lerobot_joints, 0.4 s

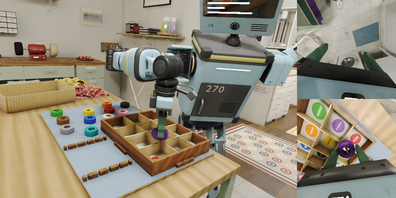R joints 118 66 -90 105 -88 93 -44, 476 -377 992, 0 -1 -100, 99 -13 0, 53. L joints 9 135 32 100 -46 92 -150, 418 345 1223, 0 0 -100, 0 100 0, 110. Torso joints 434. Base. Camera 1077 -487 1278, -95 10 -29, 8 99 8
{"right_j1.pos": 118.3, "right_j2.pos": 66.0, "right_j3.pos": -90.4, "right_j4.pos": 104.8, "right_j5.pos": -87.6, "right_j6.pos": 93.5, "right_j7.pos": -43.7, "right_grip.pos": 48, "left_j1.pos": 9.3, "left_j2.pos": 134.7, "left_j3.pos": 32.0, "left_j4.pos": 100.2, "left_j5.pos": -45.7, "left_j6.pos": 91.9, "left_j7.pos": -150.4, "left_grip.pos": 100, "t1.pos": 433.7, "forward.pos": 0.0, "left.pos": 0.0, "turn_left.pos": 0.0}

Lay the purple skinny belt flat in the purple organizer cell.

{"right_j1.pos": 117.9, "right_j2.pos": 60.3, "right_j3.pos": -92.4, "right_j4.pos": 109.7, "right_j5.pos": -87.6, "right_j6.pos": 90.7, "right_j7.pos": -21.3, "right_grip.pos": 40, "left_j1.pos": 9.2, "left_j2.pos": 134.8, "left_j3.pos": 32.0, "left_j4.pos": 100.2, "left_j5.pos": -45.7, "left_j6.pos": 91.7, "left_j7.pos": -150.3, "left_grip.pos": 100, "t1.pos": 434.4, "forward.pos": -0.1, "left.pos": 0.1, "turn_left.pos": 0.0}
